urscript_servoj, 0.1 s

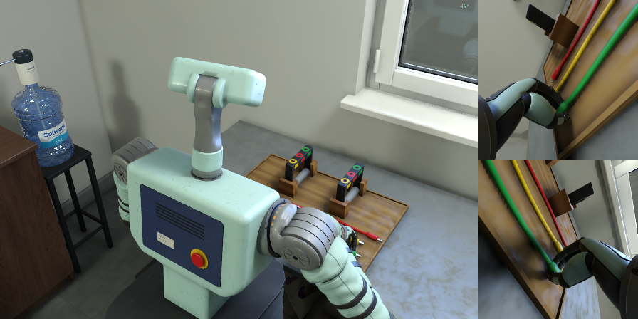R joints 16 36 -40 127 25 -108 76, 411 -202 22, 12 -31 -94, 99 8 10, 13, tips 12 27 103, 17 52 105, 3 53 105. L joints 14 28 -34 125 21 -114 76, 415 212 22, 8 32 -94, -99 -6 -11, 13, tips 12 -27 103, 18 -52 105, 4 -53 104. Torso joints 226. Base. Camera -595 -571 1092, 65 49 -58, 58 -81 -3
servoj([0.2876, 0.6316, -0.6902, 2.2204, 0.4287, -1.8862, 1.3274]) # right
rq_move(214) # right
set_thumb([0.012, 0.027, 0.103]) # right
set_index([0.017, 0.052, 0.105]) # right
set_middle([0.003, 0.053, 0.105]) # right
servoj([0.2378, 0.4926, -0.5950, 2.1794, 0.3602, -1.9819, 1.3316]) # left
rq_move(214) # left
set_thumb([0.012, -0.027, 0.103]) # left
set_index([0.018, -0.052, 0.105]) # left
set_middle([0.004, -0.053, 0.104]) # left
set_torso([0.226])
set_base([0.000, 0.000, 0.0000])

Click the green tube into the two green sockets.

servoj([0.2804, 0.6393, -0.6593, 2.2503, 0.4601, -1.8839, 1.3243]) # right
rq_move(255) # right
set_thumb([0.014, 0.033, 0.102]) # right
set_index([0.017, 0.046, 0.104]) # right
set_middle([0.004, 0.052, 0.105]) # right
servoj([0.2310, 0.4954, -0.5641, 2.2125, 0.3940, -1.9806, 1.3216]) # left
rq_move(255) # left
set_thumb([0.013, -0.033, 0.102]) # left
set_index([0.017, -0.047, 0.103]) # left
set_middle([0.004, -0.052, 0.104]) # left
set_base([0.000, 0.000, 0.0002])
